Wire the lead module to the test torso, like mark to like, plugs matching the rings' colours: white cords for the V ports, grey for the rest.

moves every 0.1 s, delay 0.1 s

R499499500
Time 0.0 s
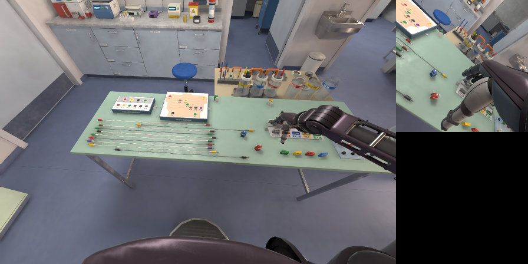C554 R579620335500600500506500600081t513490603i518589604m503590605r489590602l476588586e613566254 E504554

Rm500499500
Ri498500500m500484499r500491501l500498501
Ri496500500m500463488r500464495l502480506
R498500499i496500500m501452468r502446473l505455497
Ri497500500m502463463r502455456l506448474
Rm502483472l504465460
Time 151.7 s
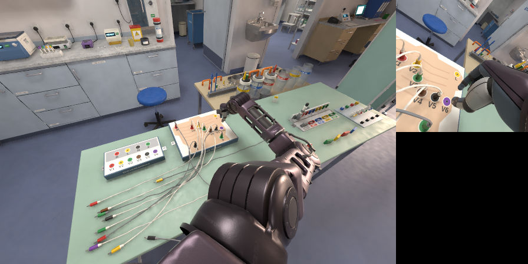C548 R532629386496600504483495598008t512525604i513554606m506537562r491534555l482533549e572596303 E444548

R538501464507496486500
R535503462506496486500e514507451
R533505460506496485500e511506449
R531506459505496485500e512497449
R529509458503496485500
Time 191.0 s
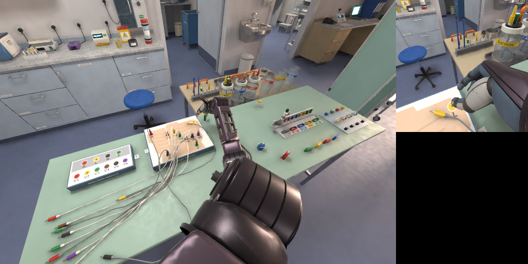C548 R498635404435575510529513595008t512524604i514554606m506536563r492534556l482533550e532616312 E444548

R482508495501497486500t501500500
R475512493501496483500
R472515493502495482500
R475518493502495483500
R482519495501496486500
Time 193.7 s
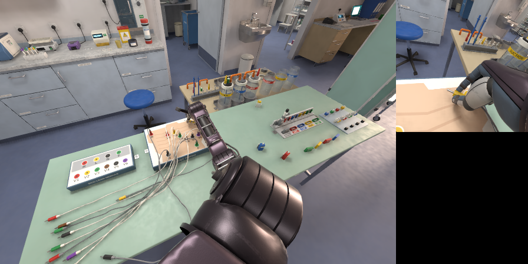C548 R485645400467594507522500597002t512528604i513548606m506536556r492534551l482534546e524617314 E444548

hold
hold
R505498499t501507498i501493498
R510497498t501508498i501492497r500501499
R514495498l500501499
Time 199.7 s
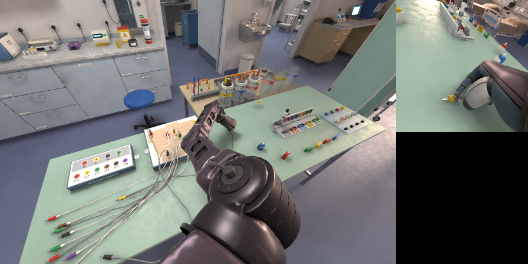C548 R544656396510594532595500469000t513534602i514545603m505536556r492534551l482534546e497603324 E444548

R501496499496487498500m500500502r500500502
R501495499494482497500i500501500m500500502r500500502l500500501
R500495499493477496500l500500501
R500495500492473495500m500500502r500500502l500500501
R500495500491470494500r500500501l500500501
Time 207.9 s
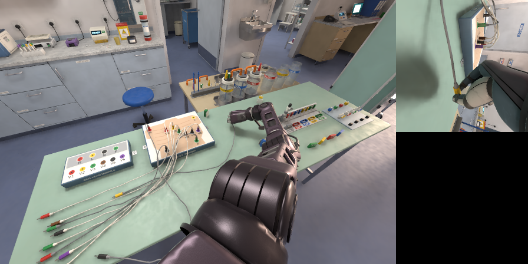C548 R544643396478571567405500468001t512530604i513551606m506537556r492534550l482534545e562598313 E444548

hold
R499499499
R498495500499501501500t501510497i501490497
R496488502497503502500t501511496i502489496m500500499r499501499l500500499
R494481504494507503500m500500498r500501498
R493476506490512505500i502489496l500500498
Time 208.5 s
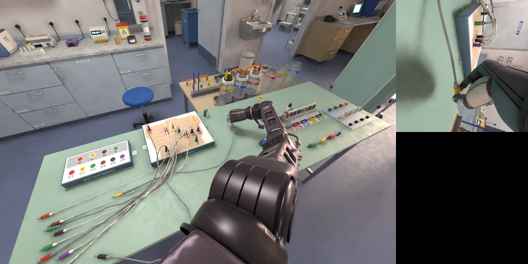C548 R543641397478572566405498470001t512531604i513550606m506537556r492535550l482534545e563596313 E444548

R492473508486517507500t501511497m500500498r500501498
R489470509483521510500
R486470510481524512500
R483473510481525513500
R478478510481525514500
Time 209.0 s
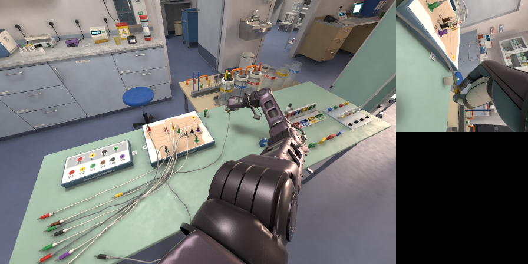C548 R539627401486585550402480506001t512530605i513550605m506537553r492536548l482534543e565592315 E444548

R473483509480526515500e500489507
R470490509481526516500t502514495i502487495r500500499l500501500e499490507
R469495507482525517500t502516494i502485494
R468498506482525518500t503518493i503483493
R468499504483526518500t503520492i504481492
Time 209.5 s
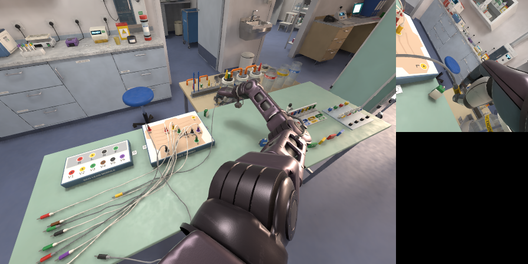C548 R525620406479594526425467558000t512531605i513550605m506537553r492536547l482535543e565586318 E444548

R468500502484526518500t503522491i504479491
R469499499484525519500t503523490i504478490
R469500497484525520500
R469501495485525520500
R470504494486525520500
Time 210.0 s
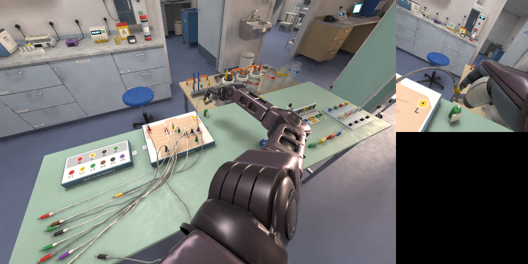C548 R507620407456589513472473592000t512531605i514550605m506537553r492536547l482535543e564583321 E444548

R472507494487525521500
R478512495488523519500
R486517496491519516500
R492519497493514512500t504519492i502481492m500501499
R497518498496509508500t504513496i501487496l500500499
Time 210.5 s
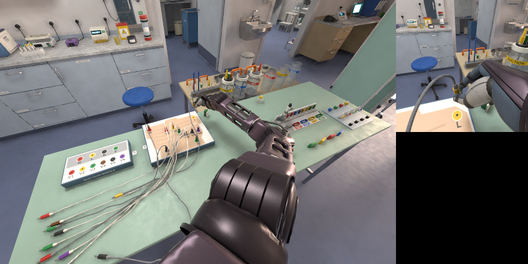C548 R494625405434573518519494598000t512531604i515550605m506537553r492536547l482535543e557596318 E444548

R500515499498505504500t504511496i500489496
R500512499
R500508499t503511496
Ri501489496
hold
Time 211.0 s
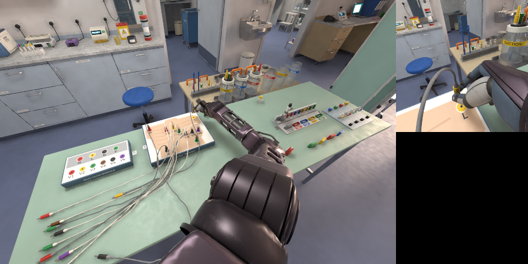C548 R493632404430568521528500596001t514531605i513550605m506538552r492536547l482535542e553603315 E444548

hold
hold
R499507500502500499500
R500514500504500498500
R500514500504500499500t500511496
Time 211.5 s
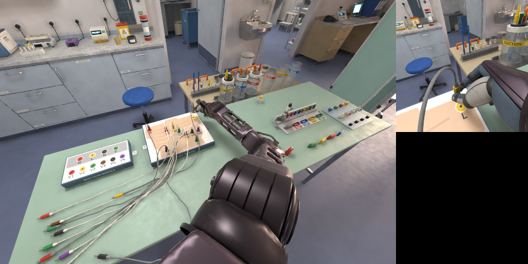C548 R493634405430568521528499596001t514531605i513550605m506538552r492536547l482535542e553604315 E444548

R500511499
R499507499
R499505499
R499503499
R500503499
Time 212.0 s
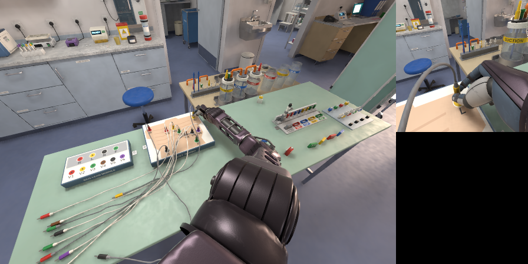C548 R493639405431568524528495596001t514531604i513550605m506538552r492536547l482535542e551607313 E444548

Rt499513495i502487495
R499503499t500516494i503485494l500500501
Rt499518493i503483493
Rt500520492i504481492
Rt500522491i503479491
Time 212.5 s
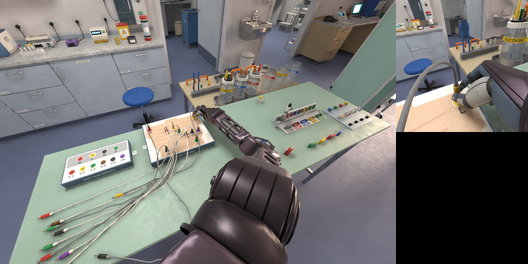C548 R494639405431568524528495596000t514531604i514550605m506538552r492536547l481535543e551607314 E444548

Rt500522490i504478490
R499500499
R499497499
R499495500
R499494500t501517494i502482493
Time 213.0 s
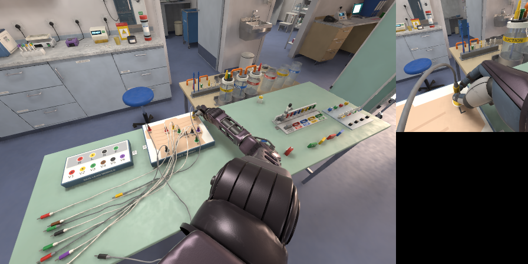C548 R494639405431568524528495596000t513532604i514550606m506538552r492536547l481535543e551607313 E444548

R499495499t503510497i501488496
R499497498i500489496
Rt505510497
hold
hold
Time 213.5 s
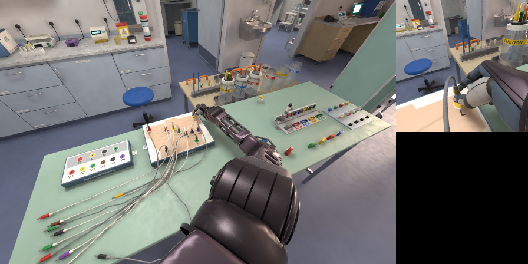C548 R493637405431568524528495596001t511531605i514550606m506538552r492536547l481535543e551606313 E444548

hold
hold
R499500499497500499500
R499501500495500497500
R499502500494500496500
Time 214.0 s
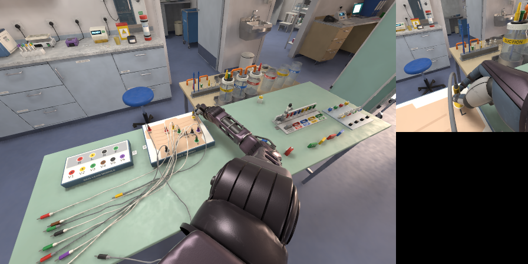C548 R493637405431569523528497596001t513530605i513550605m506538552r492536547l481535543e552606314 E444548

R499502500494500497500
R499503499
R500503499499500499500
R500503499
R499504499t502514495i502488496
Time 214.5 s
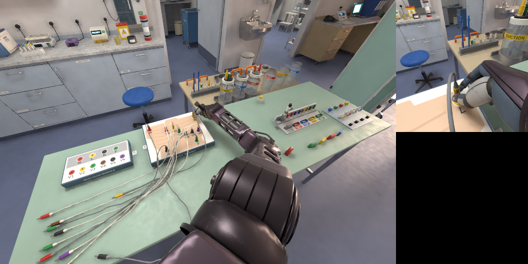C548 R493639405434573517528503596001t513530605i513549605m506538552r492536547l481535543e551604317 E444548

Rt501516494i502486495
Rt501518493i503484494
Rt501520492i503481492
Rt502522491i504479491
Rt501523490i501478490
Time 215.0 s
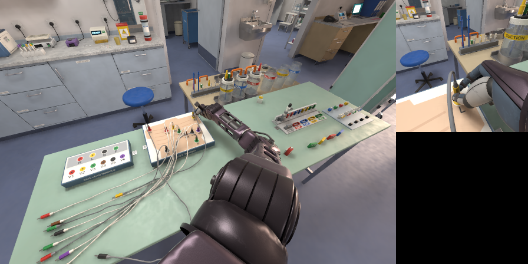C548 R493639405434573517528503596000t514531605i516549606m506538552r492536547l481535543e551604317 E444548

R499502500t504522490i498478489
Rt507522490
hold
Rt508522490i503479490
R499501498
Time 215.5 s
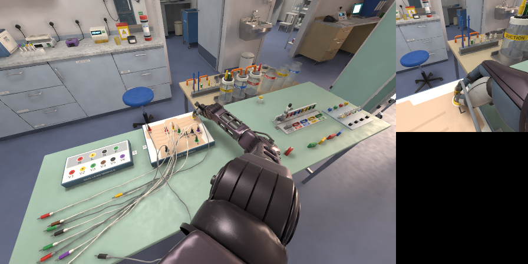C548 R493639406434573518528502596000t510532604i514549605m506538552r492536547l481535543e551604317 E444548

R499498498
R499496499
R499494499t504521491i503481491
R499494499t502514495i502487495
Rt501510497i501490497
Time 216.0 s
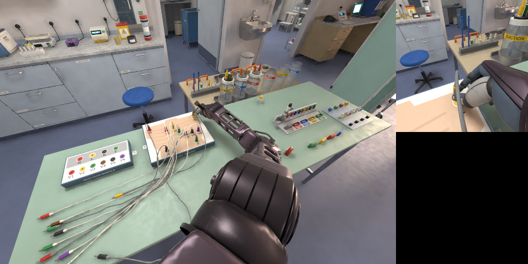C548 R493638405434573517528503596000t515532604i514549605m506538552r492536547l481535543e551603317 E444548

hold
hold
hold
R500502496502500498500
R501504495504500495500
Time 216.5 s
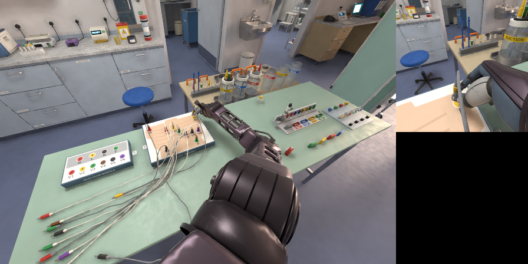C548 R493637405434573517528503596000t515531605i513550606m506538552r492536547l481535543e551603317 E444548

R501505496504500496500e502502497
R500504498e501500499
R500503499t500511496i502489496
R499503499t500512496i502488496
R499503499t500514495i503486495
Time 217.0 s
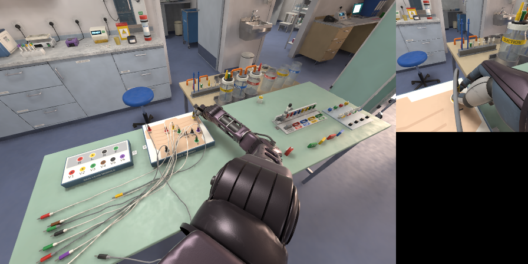C548 R494640404438575521528497596000t515531605i513550606m506538552r492536547l481535543e552604315 E444548

Rt500510496i502489496
Rt500513495i502487495
Rt500515495i501484494
Rt500510496i501489496
Rt501513495i502487495
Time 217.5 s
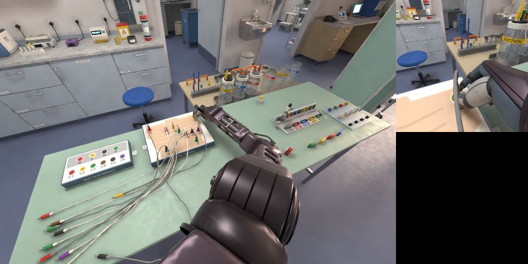C548 R494640404438575521528497596000t514531604i513550606m506538552r492536547l481535543e552605315 E444548

Rt501515494i503485494
Rt501518493i503482493
R498501500t502520492i504480491
R498503500t502522491i504478490
R499505499
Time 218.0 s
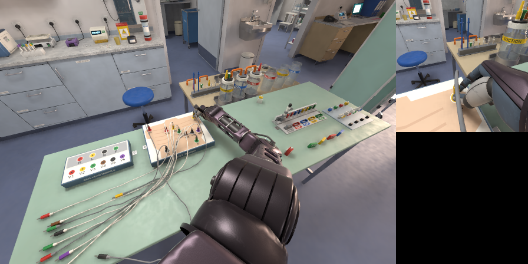C548 R494640404438575521528497596000t513532604i513549605m506538552r492536547l481535543e551605315 E444548

hold
hold
hold
hold
R499502500
R499504500
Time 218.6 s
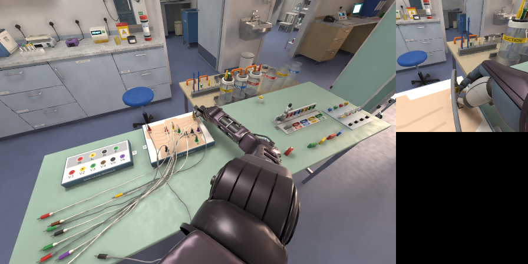C548 R494641404438575521528497596000t514532604i514549605m506538552r492536547l481535543e551605315 E444548

R499504499
hold
hold
R498502500t501523489i504476488
R498501500t501518492i503480491
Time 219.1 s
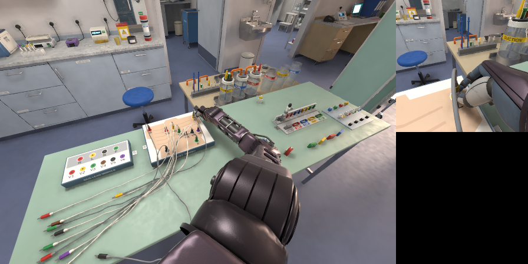C548 R494642404438575521528497596000t514532604i514549605m506538552r492536547l481535543e551605315 E444548

Rt500506498i501493498
R499501499t500499500i500501500
Rt500497500i499503500
Rt500496500i499505500
hold
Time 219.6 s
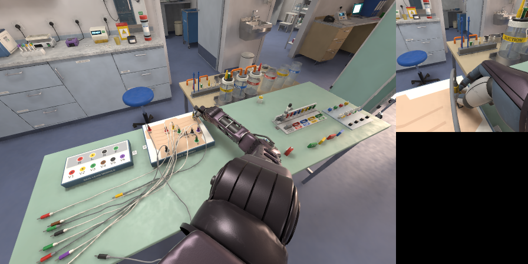C548 R494642404438575521528497596002t514530605i514551606m506538552r492536547l481535543e551605315 E444548

Rt500496500i500502500m500500501r500500501l500500501
Rt499497500i500499500m500499504r500500503l501498502
R499497499499500499500m500499505r500497504l500499502
R497491500497500492500r500498505l501499504
R496483501495500485500m500498504r500499502
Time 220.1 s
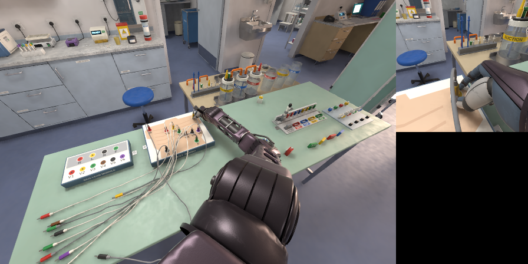C548 R494642404438576520528498596008t513525605i513554606m506537556r492535549l482534545e551605315 E444548

R496479501495500483500m500499504r500500502
R496479501494500482500t499505500i500494500m499500505r500500504l500499503
R496483500494500482500
R497487500494500481500i500493500
R497493500494500482500t500505500i501493500
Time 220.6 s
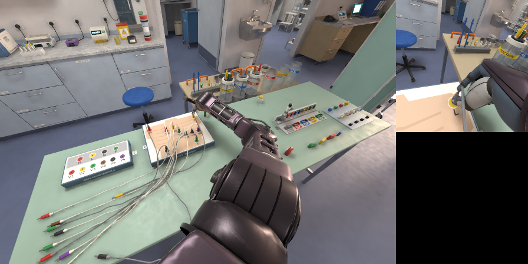C548 R493633404464593512528499596003t512528605i513550606m505537562r492533555l482533549e547595325 E444548

R497496500494500483500t500505500i501493499
R498499500496500489500t500505500i501493498
R499501499t500506500i501493498
R500504499t500506500
R500507499t501508497i502491497
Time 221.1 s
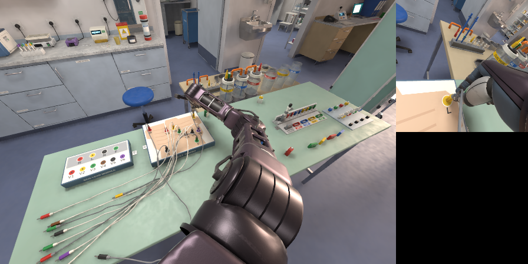C548 R493631405487599504528500596000t512533606i514545606m505537562r492534556l482533550e540592330 E444548

R499510499t502519492i504481492m500500498r500500498l501501498
R499514499t503528486i505472485m500500497
R499515499t504531485i506471484r500500497
R499515499m501500497l500500498
Rt503525489i505477488r500500498l500500498
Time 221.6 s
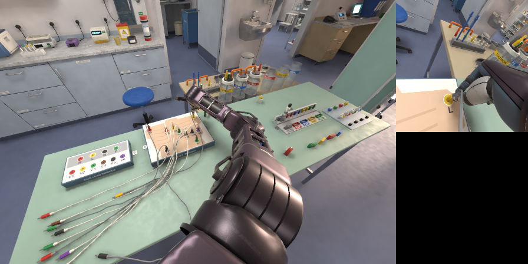C548 R493634406487599505528499596000t513532606i514543606m505537560r492534554l483533548e539593331 E444548

R499514499t501520492i503482492m500500497r500500498
Rt501514495i502488495r500500498l500500498
Rt501512496i502490496r500501499l500500499
R498512498m500500501
R498507498l500500501
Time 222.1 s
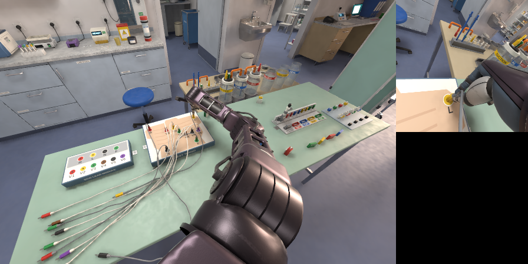C548 R493634406486599505528499596000t512531606i514541605m505537557r492534551l482533545e539593331 E444548

R498503497i501492497r500500501
R498502498t501509497i500497498m500500502r500500502
R498503498t500500498i499505500m500500503l500500503
Rt500495499i498512501m500500504r499500503l500499503
Rt501493499i498512500r500500502l500499503
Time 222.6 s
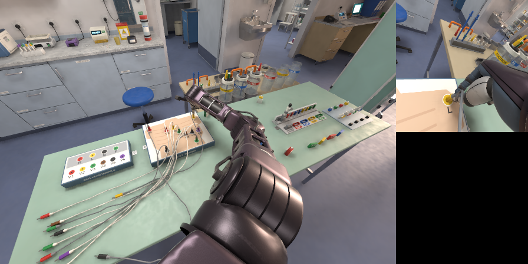C548 R493634405487599504528500596000t512531605i515543605m505537559r492534552l482533547e539593330 E444548

Rt501493500i498511500r500500502l500500501
Rt500497500i499504500l500500501
hold
R500498498
R502491498i500499500
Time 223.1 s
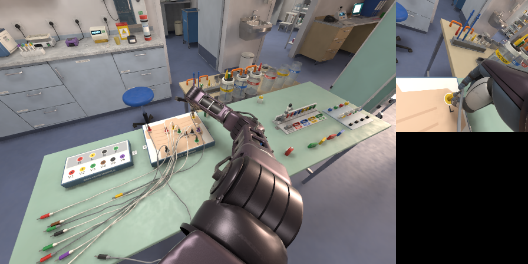C548 R493635405487599504528500596009t512524604i513555605m505537562r492534555l482533550e539593330 E444548

R504484498e510485504
R504479498e512478507
R502476498e509478507
R500474499e506478507
R499473499e505478506
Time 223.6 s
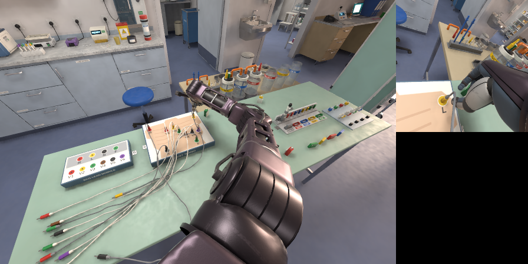C548 R494626404487599504528500596008t512525604i513554605m505537562r492534555l482533550e543585332 E444548

R499477499e504480505
R499483499e503483504
R500490499
hold
hold
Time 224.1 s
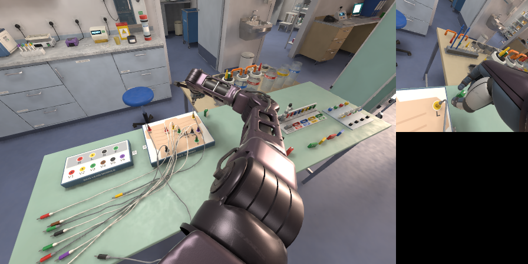C548 R494616404487599504528500596008t512525604i513554605m505537562r492534555l482533550e545576334 E444548

hold
hold
hold
hold
hold
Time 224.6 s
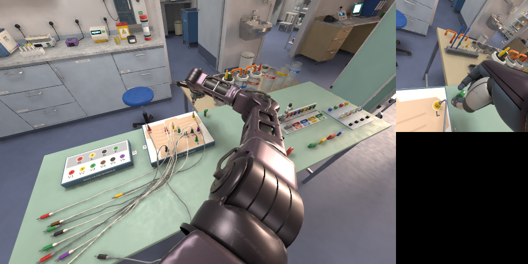C548 R494616404487599504528500596008t512525604i513554605m505537562r492534555l482533550e545576334 E444548

hold
R499499500501498499500
R498498502504494497500
R497497505506488495500e504492500
R496496506509483492500e505488501
R494495507511478490500e506488500
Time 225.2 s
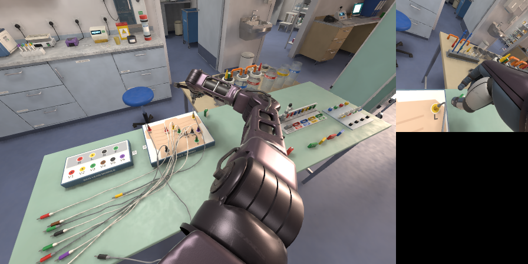C548 R494615406490599508518494598008t512525604i513554605m505537562r492534555l482533550e546575334 E444548

R493495507513473487500e508486499
R494496505515469484500e508482500
R495498502515465482500e511479498
R497500498515462480500e512478497
R501503493516459477500
